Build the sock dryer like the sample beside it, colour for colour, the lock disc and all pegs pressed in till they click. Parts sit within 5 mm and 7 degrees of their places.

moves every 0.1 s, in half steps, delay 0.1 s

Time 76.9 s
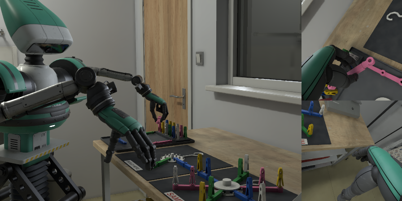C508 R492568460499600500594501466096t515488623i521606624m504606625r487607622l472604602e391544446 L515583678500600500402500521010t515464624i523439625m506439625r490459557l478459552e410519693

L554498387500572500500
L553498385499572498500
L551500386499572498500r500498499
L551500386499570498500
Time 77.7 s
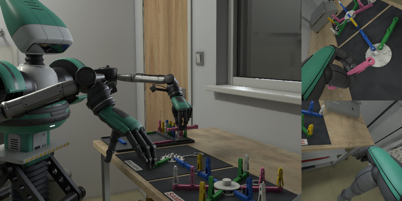C508 R492568460499600500594501466096t515488623i521606624m504606625r487607622l472604602e391544446 L538584629501600499472501596010t515464624i523439625m506439625r490457556l478458551e458531684

L543514401501560497500e606514422
L532534424501546497500e581514429
L522554449501532497500e553518445
L511574477500516500500e530524465
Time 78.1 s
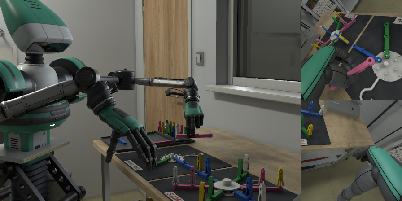C508 R492568460499600500594501466096t515488623i521606624m504606625r487607622l472604602e391543446 L546591612501600499508500600010t515464624i523439625m506439625r490457556l478458551e476535669

L504576494e514522482
L500560500
L498538501
L498518501
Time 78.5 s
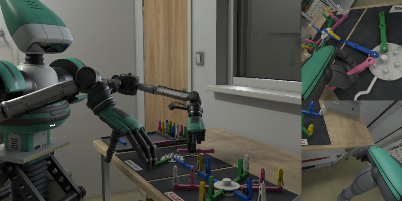C508 R492568460499600500594501466096t515488623i521606624m504606625r487607622l472604602e391543446 L546604611501600499510501599010t515464624i523439625m506439625r490457556l478458551e478538667

hold
hold
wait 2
L501502502500502500500
L503504501500504500500
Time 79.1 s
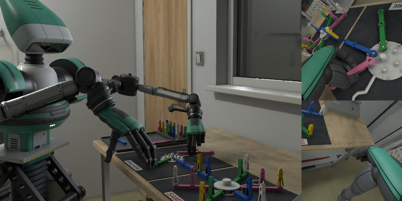C508 R492568460499600500594501466096t515488623i521606624m504606625r487607622l472604602e391543446 L546605611501600499510501599010t515464624i523439625m506439625r490457556l478458551e478539666

L500510500
L500514500t500489496
L500518500
L500516500
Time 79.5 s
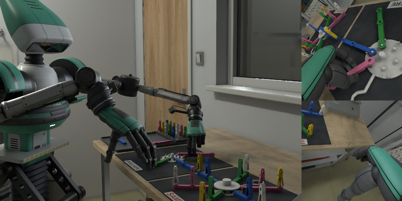C508 R492568460499600500594501466096t515488623i521606624m504606625r487607622l472604602e391543446 L547607611501600499512501599010t515464624i523439625m506439625r490457556l478458551e478540665

L500514500
L500510500
L500506500
hold
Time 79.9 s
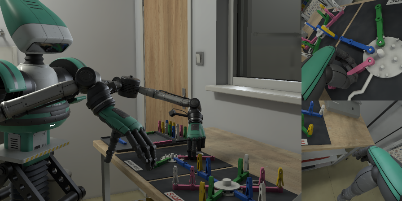C508 R492568460499600500594501466096t515488623i521606624m504606625r487607622l472604602e391543446 L547610611501600499512501599010t515464624i523439625m506439625r490457556l478458551e478541665

hold
L501502502501500502500t500495499i500503499m500503499
Lt500501500i500501500m500501500
L500500500i500499500m500499500
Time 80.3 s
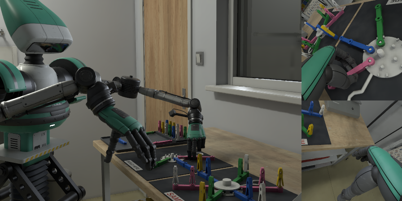C508 R492568460499600500594501466096t515488623i521606624m504606625r487607622l472604602e391543446 L547610611500600499512501599011t515465624i524439625m506439625r490457556l478458551e479541664

Lt500502500i500498500m500498500
Lt500502500i500497500m500497500
Lt500503500i500497500m500497500
Lt500509500i500495500m500495500r500502504l500501503
Lt500510500i500497500m500497500
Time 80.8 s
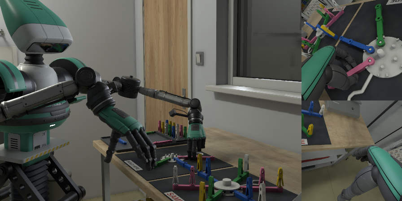C508 R492568460499600500594501466096t515488623i521606624m504606625r487607622l472604602e391543446 L547610611500600500512500599019t515468624i524435625m506435625r490457557l478459551e479541665

Lt500509500r500502507l501502506
Lt500506500
Lr500500504l500500503
L498498501r500500502l500500502
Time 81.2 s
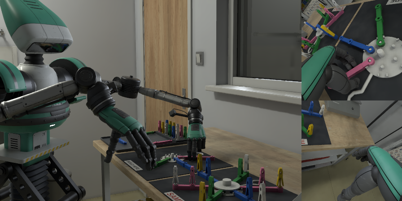C508 R492568460499600500594501466096t515488623i521606624m504606625r487607622l472604602e391543446 L547610611500600500512500599029t515477624i524433625m506433625r490459563l479461557e479541665

L498494501t501497500i500501500m500501500r500500502l500500502
L500484500t501491499i500503499m500503499r500500499l501500500
L500464500t501487498i499505499m500505498r500500497l501500497
L500440500t500501500i500499500m500499500r500500501l500500501
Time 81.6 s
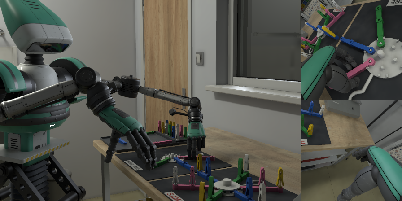C508 R492568460499600500594501466096t515488623i521606624m504606625r487607622l472604602e391543446 L546606611500600500512500599019t516469623i523436625m506436624r490459563l479460557e478540666

L496420502500498500500t499504501i500497501m500497501l500500502
L493406508500494500500r500500502l500500502
L482410522500482500500t500502501r500500501
L467426538501466502500
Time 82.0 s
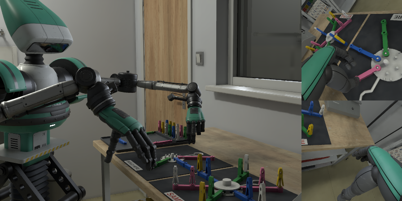C508 R492568460499600501594501466096t515488623i521606624m504606625r487607622l472604602e391543446 L545588613501600500505500600025t515474624i523433625m506433625r490459565l479461559e474534671

L452444557501450502500
L437460573501436502500
L430470581498428501500
L428474582498426501500e365486561
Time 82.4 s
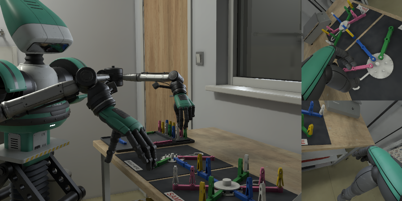C508 R492568460499600501594501466096t515488623i521606624m504606625r487607622l472604602e391543446 L532578628500600500461500592026t515474624i523433625m506433625r490459566l479461559e451529688

L430474581498426501500e366492541
L430476581498426501500e367488524
L430476581501426502500e372480511
L428476582501426502500
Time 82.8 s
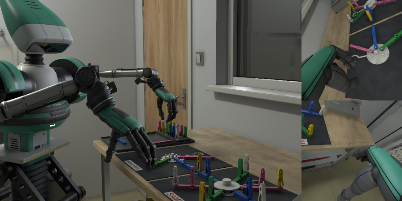C508 R492568460499600501594501466096t515488623i521606624m504606625r487607622l472604602e391543446 L519574644501600500422500563026t515474624i523433625m506433625r490459566l479461559e428527694

L434474579498430501500
L439478572499436503500
L453484559499448503500
L468490540501464502500
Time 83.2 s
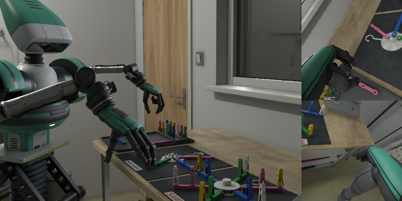C508 R492568460499600500594501466096t515488623i521606624m504606625r487607622l472604602e391543446 L504568661501600500401501513026t515474624i523433625m506433625r490459566l479461559e399522691

L482494522501478502500
L494496510
hold
hold
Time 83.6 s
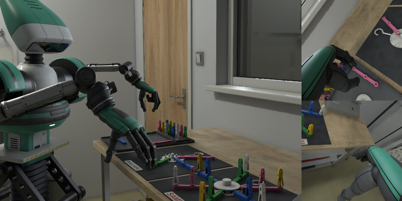C508 R492568460499600500594501466096t515488623i521606624m504606625r487607622l472604602e391543446 L502567664500600500400500503026t515474624i523433625m506433625r490459566l479461559e396520689

hold
B501499503
B505496514
B510493529
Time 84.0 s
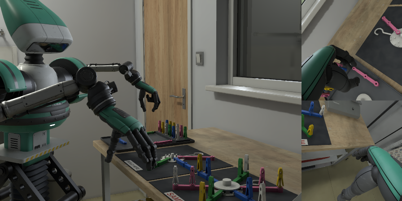C508 R493568461499600500594501467096t515488623i521606624m504606625r487607622l472604602e391543445 L501567665500600500400500503026t515474624i523433625m506433625r490459566l479461559e396520689

B515489543
B519486554
B522484563
B524483569
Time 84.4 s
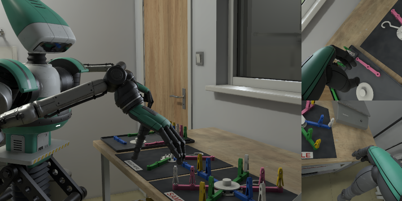C508 R516568470499600500598501483096t515488623i521606624m504606625r487607622l472604602e419543438 L490567672500600500401500486026t515474624i523433625m506433625r490459566l479461559e382520679

B525482572
B525482572
B523484567
B520485559
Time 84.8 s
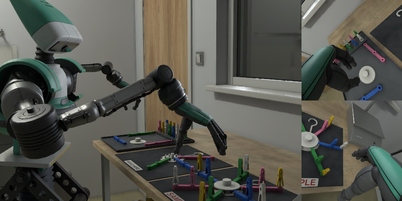C508 R543568487499600500600501504096t515488623i521606624m504606625r487607622l472604602e454543436 L475567680500600500406500465026t515474624i523433625m506433625r490459566l479461559e367520664

B517488549
B513491537
B507494522
hold
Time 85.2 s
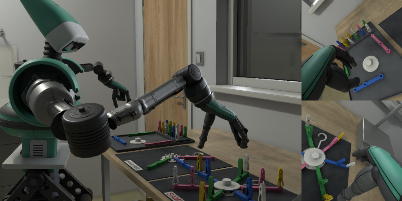C508 R556569499499600500599501515096t515488623i521606624m504606625r487607622l472604602e472543438 L466567682500600500411500455026t515474624i523433625m506433625r490459566l479461559e362520655

hold
hold
hold
hold
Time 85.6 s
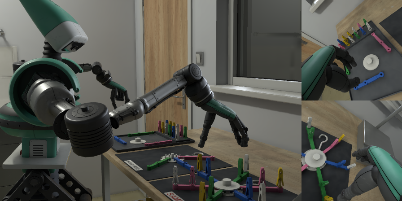C508 R555568499499600500599501516096t515488623i521606624m504606625r487607622l472604602e474543438 L465567683500600500411500455026t515474624i523433625m506433625r490459566l479461559e361520654

hold
hold
hold
L496512502
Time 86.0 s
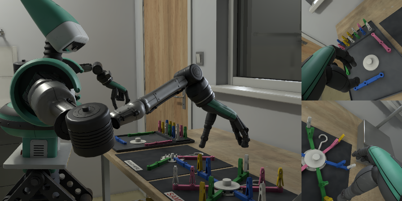C508 R556568499499600500599501516096t515488623i521606624m504606625r487607622l472604602e474543438 L466567682500600500411500455026t515474624i523433625m506433625r490459566l479461559e361520654

L496528502
L495550504
L494568505500498500500
L494582505e502504504
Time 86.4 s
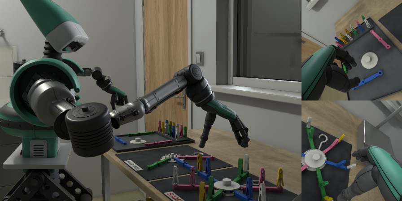C508 R556568499499600500599501516096t515488623i521606624m504606625r487607622l472604602e474543438 L464578683500600500411500454026t515474624i523433625m506433625r490459566l479461559e361520653

L495588503e506510508
L496582502e508510512
L498568501
L500548500
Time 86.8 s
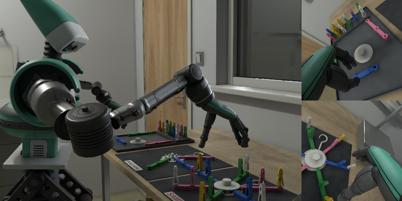C508 R556568499499600500599501516096t515488623i521606624m504606625r487607622l472604602e474543438 L464593684500600500411500454026t515474624i523433625m506433625r490459566l479461559e362522655

L499530498
L500512500
hold
hold
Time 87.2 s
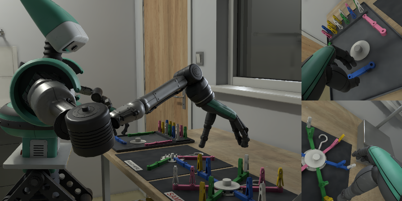C508 R556568499499600500599501516096t515488623i521606624m504606625r487607622l472604602e474543438 L464599684500600500411500454026t515474624i523433625m506433625r490459566l479461559e364522657

L500500500
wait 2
L501504506
L503514510
L504526513
L504534513
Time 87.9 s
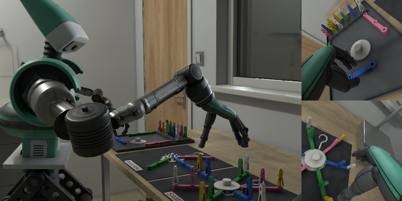C508 R556568499499600500599501516096t515488623i521606624m504606625r487607622l472604602e474543438 L464602686500600500411500454026t515474624i523433625m506433625r490459566l479461559e365523659

L504534509
L502530504
L500520500e502512504
L500510500
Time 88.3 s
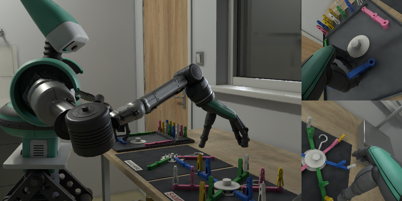C508 R556568499499600500599501516096t515488623i521606624m504606625r487607622l472604602e474543438 L465609687500600500411500454026t515474624i523433625m506433625r490459566l479461559e367524661

hold
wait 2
Lt500494500i500505500m500505500
hold
Lt500494500i500506500m500505500
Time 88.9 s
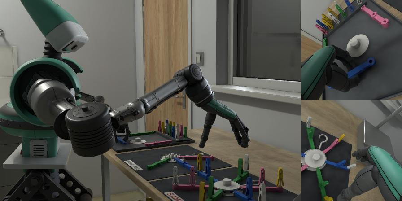C508 R556568499499600500599501516096t515488623i521606624m504606625r487607622l472604602e473543438 L465609687500600500411500454020t515471625i523436626m506436625r490459566l479461559e367526661

Lt500495500i500506500m500505500
Lt500496500i500506500m500505500
Lt500500499i500506500m500505500
Lt500496499i500502499m500501499
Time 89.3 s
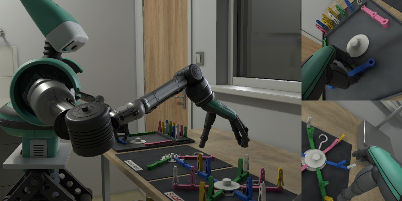C508 R556568499499600500599501516096t515488623i521606624m504606625r487607622l472604602e473543438 L465609687500600500411500454012t515467625i524441626m506440626r490459566l479461559e367526661

Lt501490497i499503498m500502498r500500498l500500498
Lt502485496i499503498m500503498r500500497l501500497
Lt501487496i499505498m500504498r500500497
L500496500i499507498m500505498r500500497l501499498
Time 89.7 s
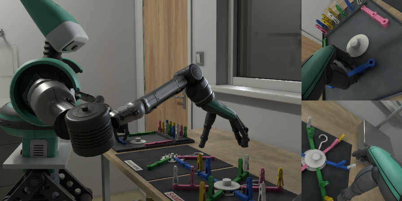C508 R556568499499600500599501516096t515488623i521606624m504606625r487607622l472604602e473543438 L465609687500600500411500454010t515466624i524441626m506440625r490460564l479461557e367526661

L500492500r500500497l500500498
L499476498m499506498r500500497l500500498
L499456498
L499434498r500499497l500499498e485486483
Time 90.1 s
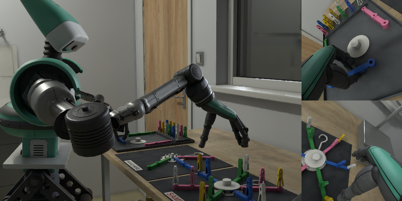C508 R556568499499600500599501516096t515488623i521606624m504606625r487607622l472604602e473543438 L465606687500600500411500454010t515466624i524442626m506440625r490460560l479460554e366524660

L505414496500502500500e482484482
L514412484e490488489
L531426467r500499498l500499498
L551452449500502500500
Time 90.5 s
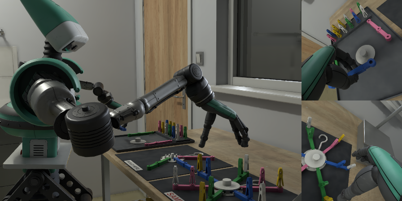C508 R556568499499600500599501516096t515488623i521606624m504606625r487607622l472604602e473543438 L467588684500600500411500455010t515466624i524442626m506441625r490459558l478459553e364521658

L569476431
L579492419500502500500r499499499
L582498413500504500500e584522559
L583500411
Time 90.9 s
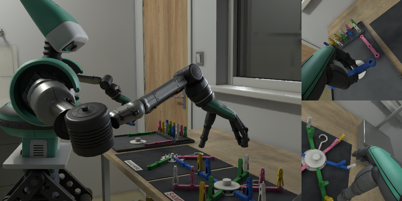C508 R556568499499600500599501516096t515488623i521606624m504606625r487607622l472604602e473543438 L480584671500600501410500456010t515466624i524442626m506441625r490458556l478458551e373522665

L584498412499502498500
L584498412499504498500
L584500412
L581504414502504499500
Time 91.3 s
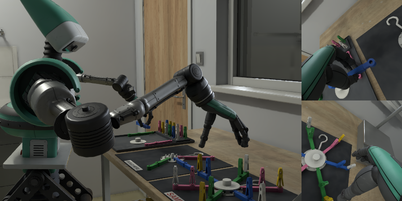C508 R556568499499600500599501516096t515488623i521606624m504606625r487607622l472604602e474543438 L500584650500600500409500458010t515466624i524442626m506441625r490457556l478458551e405528678

L575510421
L560526435
L542548453499502498500
L523564473
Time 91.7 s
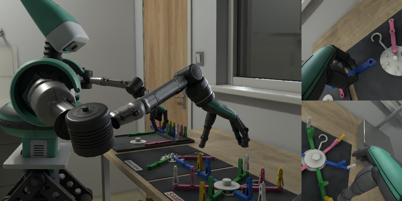C508 R556568499499600500599501516096t515488623i521606624m504606625r487607622l472604602e474543438 L515588634500600501408501460010t515466624i524442626m506441625r490457556l478458551e427533678

L508574489e523518493
L502566499e513512496
L498548501
L498528501
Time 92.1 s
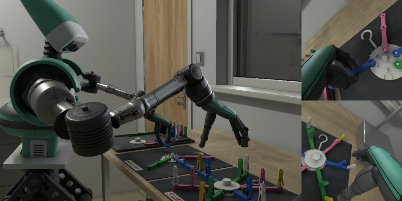C508 R556568499499600500599501516096t515488623i521606624m504606625r487607622l472604602e474543438 L517601632501600501408501460010t515466624i524442626m506441625r490457556l478458551e430536677

hold
hold
hold
hold
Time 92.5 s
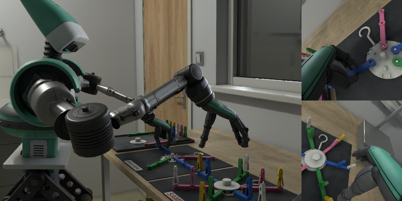C508 R556568499499600500599501516096t515488623i521606624m504606625r487607622l472604602e474543438 L517605632501600501408501460010t515466624i524442626m506441625r490457556l478458551e431537677

L502500499501496502500
L502502499503492501500
L504502498503492501500
L502504499501494502500t502489497m500506497
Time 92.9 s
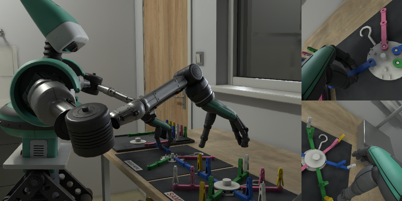C508 R556568499499600500599501516096t515488623i521606624m504606625r487607622l472604602e474543438 L518605632500600502410501456010t515466624i524442626m506441625r490457556l478458551e433538676

L502508499500496500500
L499512498
L499514498
L500514500
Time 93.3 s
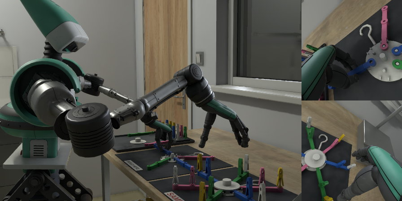C508 R556568499499600500599501516096t515488623i521606624m504606625r487607622l472604602e474543438 L518608632500600502411501455010t515466624i524442626m506441625r490457556l478458551e434539676

L500512500
L500510500
hold
hold
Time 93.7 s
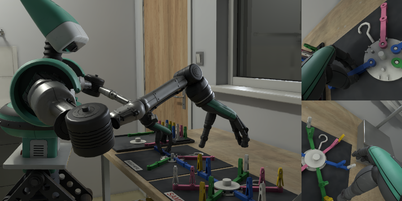C508 R556568499499600500599501516096t515488623i521606624m504606625r487607622l472604602e474543438 L518610632500600502411501455010t515466624i524442626m506441625r490457556l478458551e434539676

hold
Lt501494498i499503499m500502499
Lt500501500i500501500m500501500
Li500499500m500499500
Lt500501500i500498500m500498500
Lt500501500i500497500m500497500
Lt500502500i500497500m500497500
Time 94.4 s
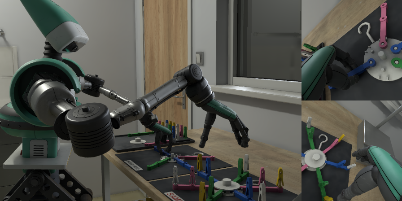C508 R556568499499600500599501516096t515488623i521606624m504606625r487607622l472604602e474543438 L518610632500600502411501455014t515469625i524440626m506439625r490457556l478458551e434539676

Lt500506500i500493500m500494500r500500503l500501503
Lt500505500r500501504
Lr500502507l501502506
hold
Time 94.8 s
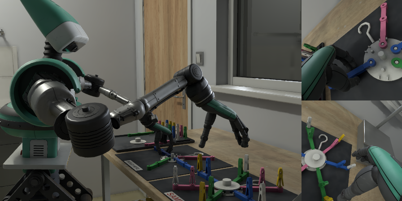C508 R556568499499600500599501516096t515488623i521606624m504606625r487607622l472604602e474543438 L518610632500600502411501455026t515474625i524433626m506433625r490459560l478460555e434539676

Lr500499503l500500503
Lr500500502l500500502
Lr500500502
Lr500501502
L498494501l501500501
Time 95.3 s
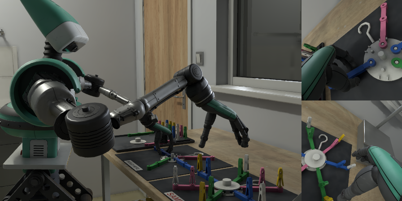C508 R556568499499600500599501516096t515488623i521606624m504606625r487607622l472604602e474543438 L518610632500600502411501455026t515474625i524433626m506433625r490459565l478461559e434539676

L498482501
L500460500
L500436500
L499418503498496501500
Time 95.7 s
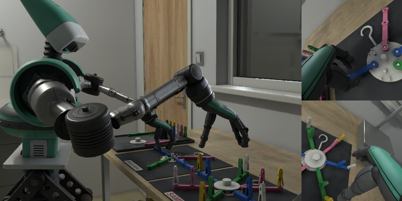C508 R556568499499600500599501516096t515488623i521606624m504606625r487607622l472604602e474543438 L518602632500600502411501455026t515474625i524433626m506433625r490460566l479461559e433537677

L498408510498490501500
L496420524498476501500
L497444539498460501500e504480500
L495470554498444501500
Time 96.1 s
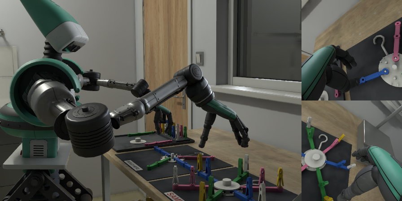C508 R556568499499600500599501516096t515488623i521606624m504606625r487607622l472604602e474543438 L517585637500600500420500439026t515474625i524433626m506433625r490460566l479461559e431533677

L493488563500432500500
L493498568500424500500
L494500570500422500500
L493500572501424502500
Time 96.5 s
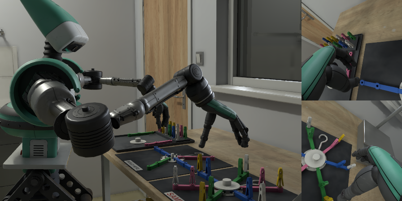C508 R556568499499600500599501516096t515488623i521606624m504606625r487607622l472604602e474543438 L516583651501600499463500407026t515474625i524433626m506433625r490460566l479461559e435533676

L493500572501424502500
L494502570501424502500e527500491
L494502570501424502500
L493510563502432499500
